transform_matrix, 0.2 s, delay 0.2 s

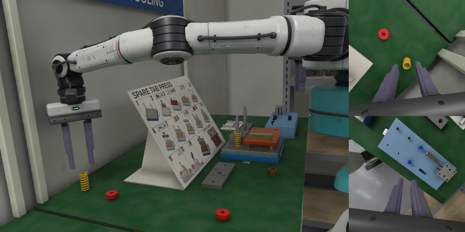R 360 -300 177, 0 -1 -100, 80 -60 1, 18. L 519 592 85, 0 0 -100, 27 96 0, 39. Base. Camera -244 907 370, 74 -64 -22, -66 -75 -6
right matrix: 0.597 0.802 0.003 0.360 0.802 -0.597 -0.005 -0.300 -0.003 0.005 -1.000 0.177; gripper: 0.018
left matrix: -0.964 0.266 -0.001 0.519 0.266 0.964 -0.005 0.592 0.000 -0.005 -1.000 0.085; gripper: 0.039
base: 0.000 0.000 0.000

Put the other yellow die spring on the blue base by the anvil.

right matrix: 0.597 0.802 0.002 0.359 0.802 -0.597 -0.005 -0.300 -0.003 0.005 -1.000 0.177
left matrix: -0.964 0.265 0.003 0.521 0.265 0.964 0.000 0.592 -0.003 0.001 -1.000 0.080
